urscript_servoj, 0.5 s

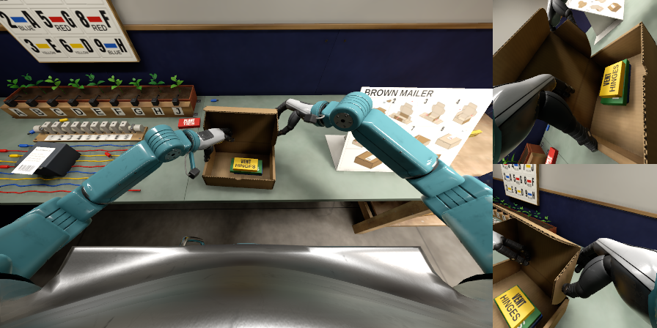R joints 42 42 -45 109 52 -52 46, 498 -100 173, 2 53 -85, 96 21 15, 34, tips 13 20 124, 21 69 126, 4 69 125. L joints 31 37 -47 116 31 -56 6, 460 98 99, 30 -4 -95, -64 73 -23, 96, tips 14 13 123, 21 -106 124, 3 -107 125. Torso joints 472. Base. Head 0 57. Camera 94 0 565, 54 0 -84, 0 -100 0
servoj([0.7320, 0.7291, -0.7940, 1.9089, 0.9099, -0.9030, 0.8020]) # right
rq_move(164) # right
set_thumb([0.013, 0.020, 0.124]) # right
set_index([0.021, 0.069, 0.126]) # right
set_middle([0.004, 0.069, 0.125]) # right
servoj([0.5332, 0.6386, -0.8136, 2.0271, 0.5380, -0.9840, 0.1115]) # left
rq_move(0) # left
set_thumb([0.014, 0.013, 0.123]) # left
set_index([0.021, -0.106, 0.124]) # left
set_middle([0.003, -0.107, 0.125]) # left
set_torso([0.472])
set_base([0.000, 0.000, 0.0000])
set_head([0.0003, 0.9984])

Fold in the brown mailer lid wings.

servoj([0.6502, 0.6907, -0.7599, 1.8824, 0.9029, -0.7883, 0.9237]) # right
rq_move(235) # right
set_thumb([0.016, 0.031, 0.123]) # right
set_index([0.021, 0.058, 0.124]) # right
set_middle([0.004, 0.062, 0.125]) # right
servoj([0.5113, 0.6360, -0.8087, 2.0186, 0.5191, -0.9543, 0.1233]) # left
set_thumb([0.025, 0.008, 0.124]) # left
set_middle([0.002, -0.109, 0.124]) # left
